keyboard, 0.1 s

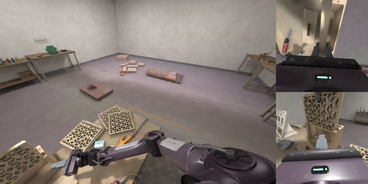R -443 609 179, -98 9 -17, -18 -9 98, 0. L -629 487 135, -2 100 -3, -86 0 52, 18. Base. Camera 829, 0 57 82, 100 0 0

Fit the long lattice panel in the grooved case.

L> a1 f2 s1 x18
